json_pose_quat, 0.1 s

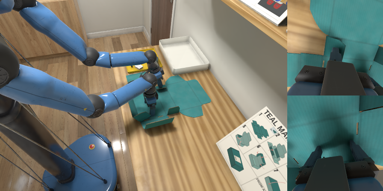R 530 -5 15, 0 0 -100, 0 -100 0, 93. L 644 129 45, 28 -11 -95, 0 -99 12, 0. Base. Camera 323 -628 867, 18 64 -75, 96 -28 -2
{"right": {"position": [0.530, -0.005, 0.015], "rotation": [0.000, 1.000, 0.000, 0.002], "gripper": 0.093}, "left": {"position": [0.644, 0.129, 0.045], "rotation": [0.057, 0.988, 0.010, 0.141], "gripper": 0.000}, "base": [0.000, 0.000, 0.000]}

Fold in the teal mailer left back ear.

{"right": {"position": [0.530, -0.006, 0.003], "rotation": [0.002, 1.000, 0.001, 0.002], "gripper": 0.094}, "left": {"position": [0.646, 0.123, 0.028], "rotation": [0.070, 0.988, 0.008, 0.138]}}
